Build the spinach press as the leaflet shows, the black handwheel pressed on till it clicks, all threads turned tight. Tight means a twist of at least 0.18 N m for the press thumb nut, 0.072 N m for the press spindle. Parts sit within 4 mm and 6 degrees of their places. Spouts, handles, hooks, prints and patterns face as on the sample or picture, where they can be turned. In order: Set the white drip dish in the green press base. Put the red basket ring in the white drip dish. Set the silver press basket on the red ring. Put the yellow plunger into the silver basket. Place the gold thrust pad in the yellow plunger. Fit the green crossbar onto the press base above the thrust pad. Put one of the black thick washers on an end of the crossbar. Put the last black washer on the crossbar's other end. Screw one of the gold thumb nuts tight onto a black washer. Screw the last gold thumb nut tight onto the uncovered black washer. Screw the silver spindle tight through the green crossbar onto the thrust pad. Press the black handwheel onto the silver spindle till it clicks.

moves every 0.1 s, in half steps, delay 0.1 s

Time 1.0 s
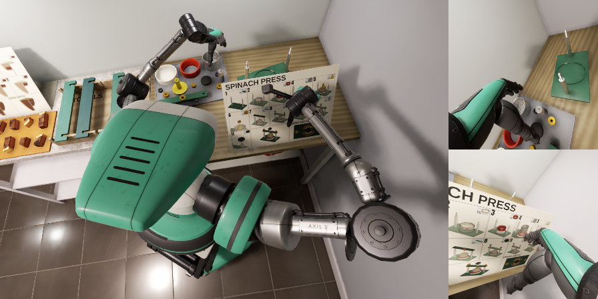C566 R550676364501600500547499588096t515488623i521606624m504606625r487607622l472604602e564616260 L480680438500600501452500412096t515512623i521394624m504394625r488393622l472396602e399676395

hold
R502502498
R507508494498500498500
R520520489495500497500
R533534480491500496500e519530492
R543552470489500494500e526546488
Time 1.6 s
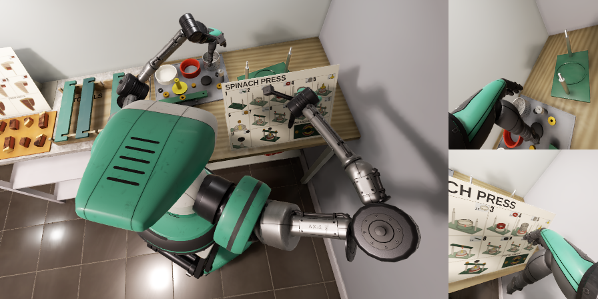C566 R553679362502600498547501588096t515488623i521606624m504606625r487607622l472604602e566619259 L480680438500600500452500412096t515512623i521394624m504394625r488393622l472396602e399677395

R552568460484500493500e529554483
R557582451480500494500e528562479
R556598438476498493500e528574477
R551614425472496492500e526588470
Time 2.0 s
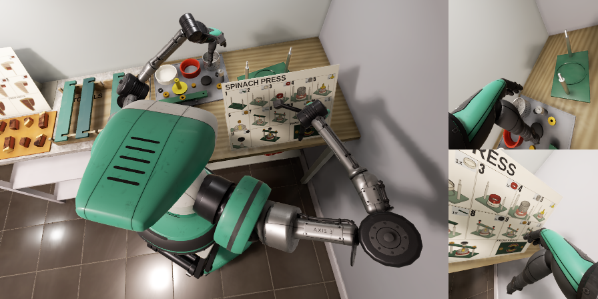C566 R565694353506599485548510587096t515488623i521606624m504606625r487607622l472604602e572632255 L480680438500600500452500412096t515512623i521394624m504394625r488393622l472396602e399677395

R542624413468494493500e519592465
R530634403464492496500e512600461
R511638393463490498500e501608457
R493638385461488498500e488612454
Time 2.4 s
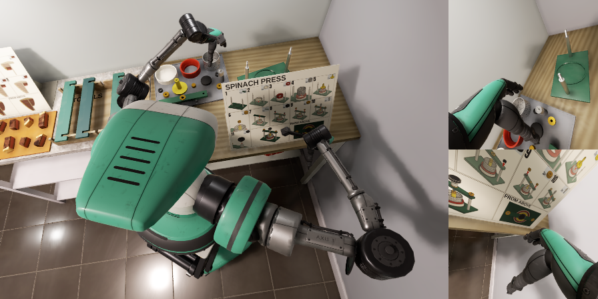C566 R573721333511592463545529585096t515488623i521606624m504606625r487607622l472604602e574654246 L480680438500600500452500412096t515512623i521394624m504394625r488393622l472396602e399676395

R472634381461486500500
R453626379460484503500e462608449
R434614379461482507500e449600448
R419598385463482508500e437594448
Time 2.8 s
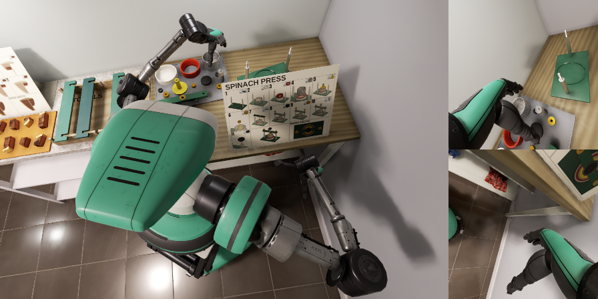C566 R567748306515578439536553577096t515488623i521606624m504606625r487607622l472604602e566677235 L480680438500600500452500412096t515512623i521394624m504394625r488393622l472396602e399676395

R406582392465482510500e425590449
R399564404468482511500e418580453
R395548413470482513500e410570456
R395532425474484514500e409556461
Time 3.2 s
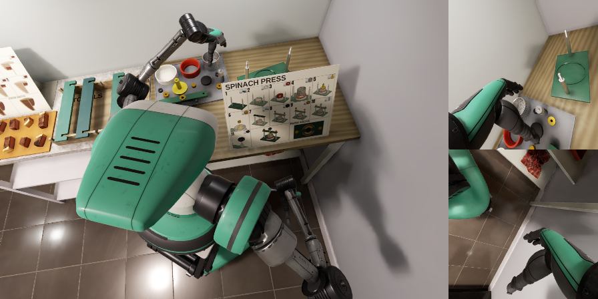C566 R547764283518561423521574564096t515488623i521606624m504606625r487607622l472604602e549694225 L480680438500600500452500412096t515512623i521394624m504394625r488393622l472396602e399676395

R400520436476486513500e411546467
R407510449480490513500e414538474
R417500459482492512500e422530480
R427496467486492511500e431520483
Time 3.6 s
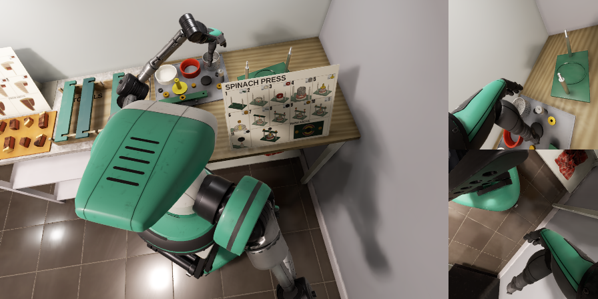C566 R529768270520551417510584554096t515488623i521606624m504606625r487607622l472604602e535701220 L480680437500600500452500412096t515512623i521394624m504394625r488393622l472396602e399676395

R439492475488494511500e440514487
R453492482492496508500e453510490
R469494489493498506500e466508495
R482496494e481504498
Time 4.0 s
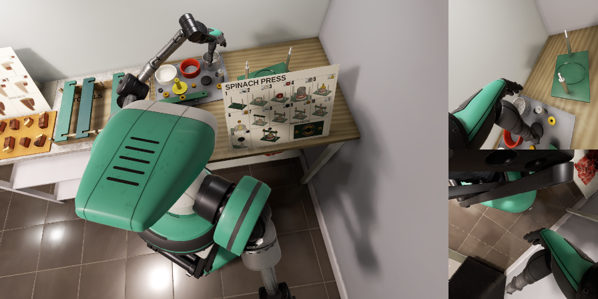C566 R514766264521545413500589546096t515488623i521606624m504606625r487607622l472604602e521704216 L480680438500600500452500412096t515512623i521394624m504394625r488393622l472396602e399677395

Re491500498
hold
hold
hold
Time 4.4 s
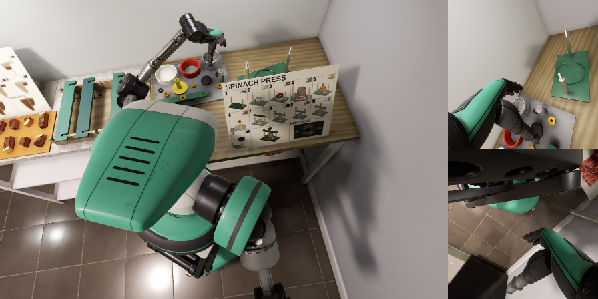C566 R513766263520544412500589545096t515488623i521606624m504606625r487607622l472604602e520704216 L480680437500600501452500412096t515512623i521394624m504394625r488393622l472396602e399676395

B502495506
B507485517
R502500500 B513472531
B519461543
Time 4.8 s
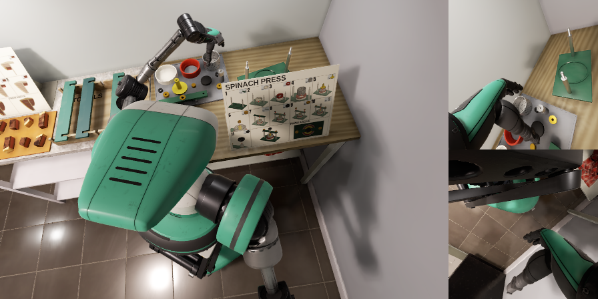C566 R519765266525544413498590545096t515488623i521606624m504606625r487607622l472604602e529704219 L478680438500600501456501410096t515512623i521394624m504394625r488393622l472396602e400676392

B523453553
B527447560
B529443564
B529442566
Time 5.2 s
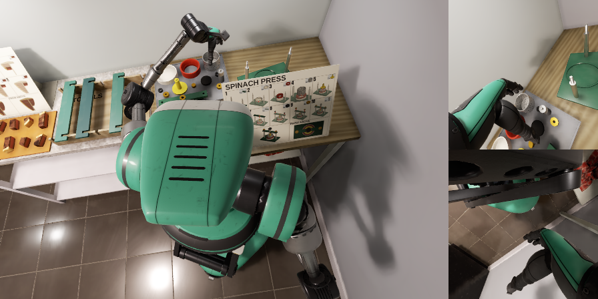C566 R547766278539544419490589544096t515488623i521606624m504606625r487607622l472604602e564704233 L478680441500600501472500404096t515512623i521394624m504394625r488393622l472396602e408676382

B528444565
B527448560
B523454552
B518462543
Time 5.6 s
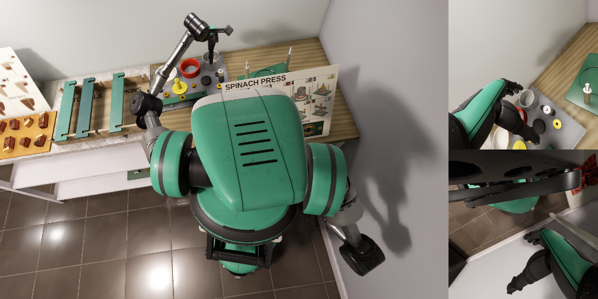C566 R572766295552544427482589541096t515488623i521606624m504606625r487607622l472604602e597704254 L476680443499600500489500401096t515512623i521394624m504394625r488393622l472396602e417676373

B513473531
B508485518
hold
hold
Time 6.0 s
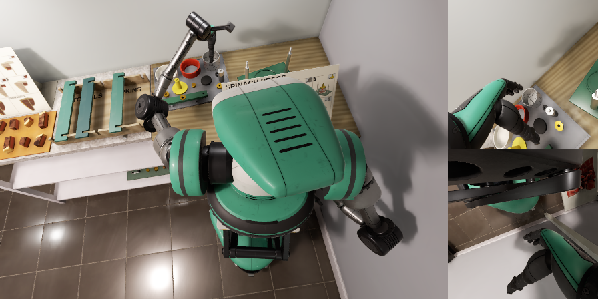C566 R580766302557544430480589540096t515488623i521606624m504606625r487607622l472604602e607704263 L475680444499600500495500400096t515512623i521394624m504394625r488393622l472396602e420676370

L495498497
hold
hold
hold
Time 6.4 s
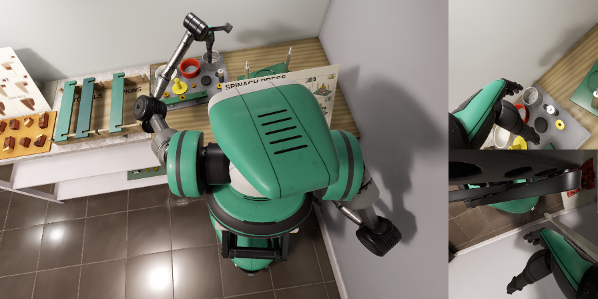C566 R580766302557544430480589540096t515488623i521606624m504606625r487607622l472604602e607704263 L474680444499600500495500400096t515512623i521394624m504394625r488393622l472396602e420676370

hold
hold
hold
hold
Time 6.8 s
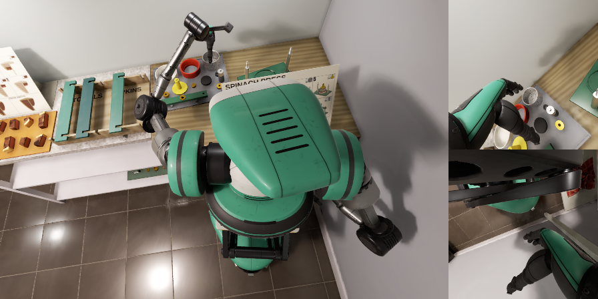C566 R580766302557544430480589540096t515488623i521606624m504606625r487607622l472604602e607704263 L474680444500600500495500400096t515512623i521394624m504394625r488393622l472396602e420676370

hold
Lt500503499i500496498m500499499
Lt499510495i500489494m500492496r500496498l500498499
Lt498517490i500483490m500488493r500492495l499493495
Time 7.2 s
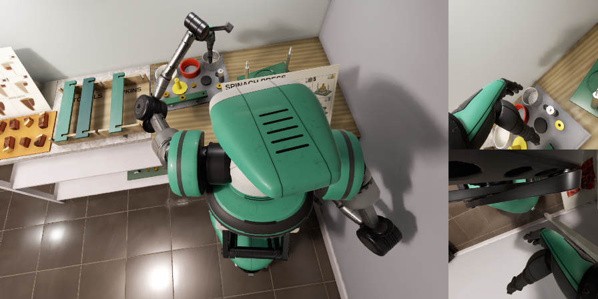C566 R580766302557544430480589540096t515488623i521606624m504606625r487607622l472604602e607704263 L474680444499600500495500400096t515515622i521393624m504392624r487392621l472395602e420676370

Lt502520486i500478484m500481486r500483489l499487490
Lt500515488m500486489r500481486l499485487
Lt501509492i500491491l498486486
Lt498503496i500496495m500494495
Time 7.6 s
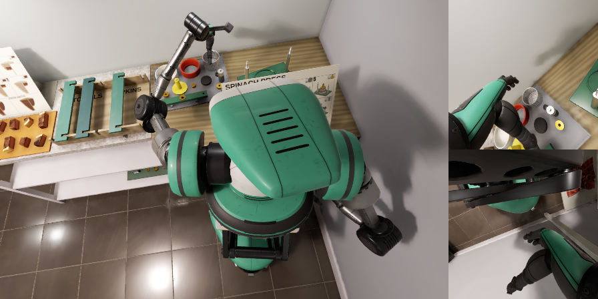C566 R580766302557544430480589540096t515488623i521606624m504606625r487607622l472604602e607704263 L474680444499600500495500400096t515536608i521372609m504374611r487373608l471380589e420676370

Lt498501499r500496497
L500498500t500498501i500504503m500502502r500502502l501503503
L500488500t501493507i500510508m500509508r500509507l502505506
L496474499t501488509i500512509m500511509r500513510l501505505
